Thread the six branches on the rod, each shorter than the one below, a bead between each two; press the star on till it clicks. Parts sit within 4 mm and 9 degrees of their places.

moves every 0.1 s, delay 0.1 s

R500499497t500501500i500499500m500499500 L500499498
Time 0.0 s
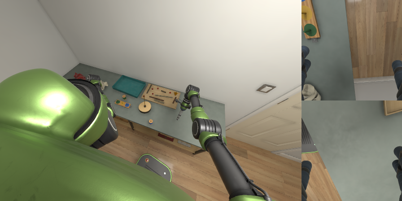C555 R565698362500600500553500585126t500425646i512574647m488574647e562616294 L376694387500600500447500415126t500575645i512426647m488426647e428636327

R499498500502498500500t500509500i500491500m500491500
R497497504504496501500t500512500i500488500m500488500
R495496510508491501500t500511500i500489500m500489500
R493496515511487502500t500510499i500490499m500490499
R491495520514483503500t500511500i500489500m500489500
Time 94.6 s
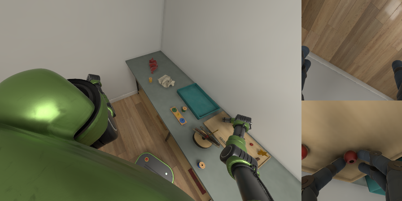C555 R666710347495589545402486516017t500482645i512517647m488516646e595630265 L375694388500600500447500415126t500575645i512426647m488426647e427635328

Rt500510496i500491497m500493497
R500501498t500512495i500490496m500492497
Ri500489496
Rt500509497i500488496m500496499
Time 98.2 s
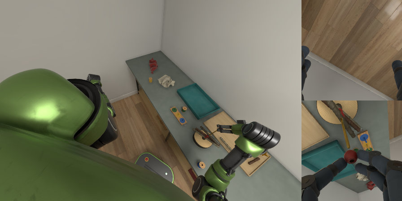C555 R604646309478589540403483484014t500484645i512516647m488513646e561654233 L376694388500600500447500415126t500575645i512426647m488426647e428635328

hold
hold
R500503500t500503499
R500506501500500501500
R500508502i500495498
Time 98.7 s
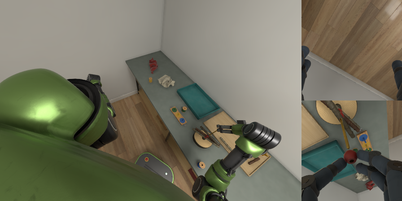C555 R604647309477589540403483483014t500484645i512516647m488513646e561654233 L376694388500600500447500415126t500575645i512426647m488426647e428635328

R500509501
R500510499
R500512499
R500518498
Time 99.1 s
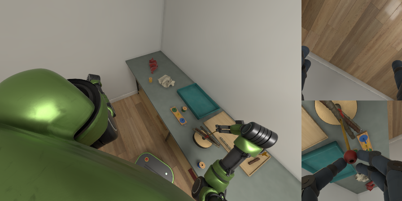C555 R603650309477589540403482483014t500484645i512516646m488513646e560654232 L376694388500600500447500415126t500575645i512426647m488426647e428635328

R500526498m500499500
R500538498
R500547499t500504499
R500553499
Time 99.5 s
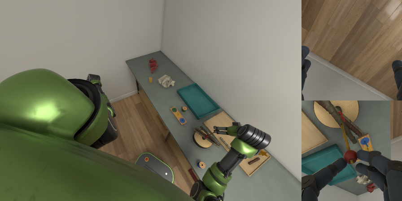C555 R603658309477589540403482483014t500484645i512516646m488512646e556655226 L376694388500600500447500415126t500575645i512426647m488426647e428635328

R500553499
R500546499
R500536498t500502500i500496499
R500524498t500501500i500499500
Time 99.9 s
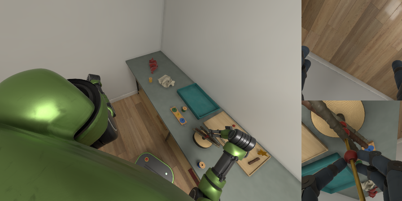C555 R603674309476589540403482483013t500484645i512516646m488512646e551655221 L376694388500600500447500415126t500575645i512426647m488426647e428635328

R500514499t500499500i500501500m500501500
R501507499t500498500i500502500m500503500
Rt500497500i500503500m500504500
Rt500496500i500504500m500505500
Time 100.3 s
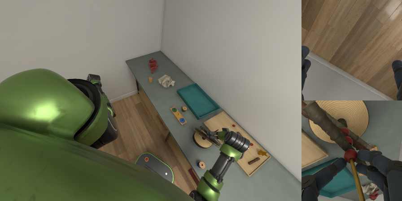C555 R604679309477589540403482483017t500482645i512518647m488514646e550655219 L376694388500600500447500415126t500575645i512426647m488426647e428635328

R500500498t500495500i500504500m500507501
Rt500496500i500503500m500506501
Rt500497500m500505501
R501499497
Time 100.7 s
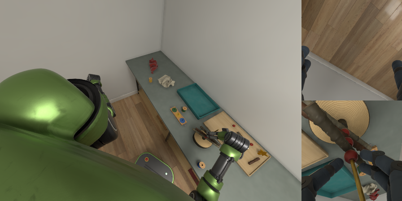C555 R603679309477589540403482483027t500477645i512522647m488521646e550655219 L376694388500600500447500415126t500575645i512426647m488426647e428635328

R502495490
R504490481
R506484471
R511482465498499499500t500501500i500499500m500499500
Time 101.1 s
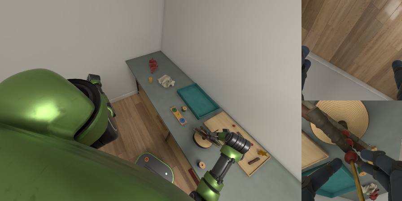C555 R604677306477589540403482483029t500476645i512522647m488522647e549655218 L376694388500600500447500415126t500575645i512426647m488426647e428635328

R525487468494496497500t500504499i500496499m500497499
R541496475490493494500t500501500i500499500m500499500
R556508486486490492500
R565518494483489490500
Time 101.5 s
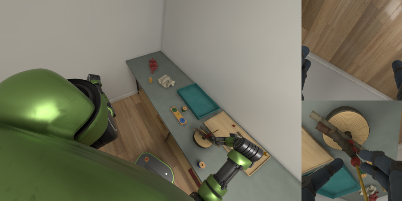C555 R612674298478592534403484480025t500478645i512520647m488521646e553655221 L376694388500600500447500415126t500575645i512426647m488426647e428635328

R567525499482489489500
R566531501483489488500
R561539501484490489500
R554547501486491489500
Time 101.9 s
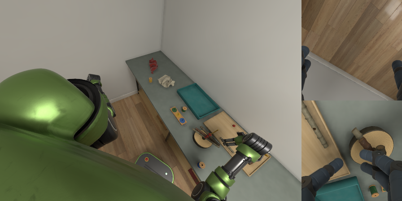C555 R632682297486598514405490471026t500478645i512521647m488521647e563654230 L375694388500600500447500415126t500575645i512426647m488426647e427635328

R544552501489493491500
R535552500492495492500
R524544500495497494500
R516532500497498496500
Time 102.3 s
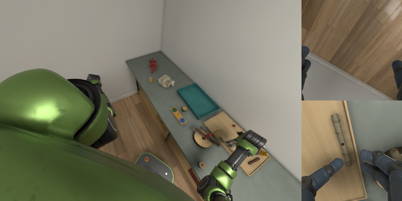C555 R646697297494600501407495465026t500478645i512521647m488521647e568652234 L375694388500600500447500415126t500575645i512426647m488426647e427635328

R508519499498499497500
hold
hold
R500501499
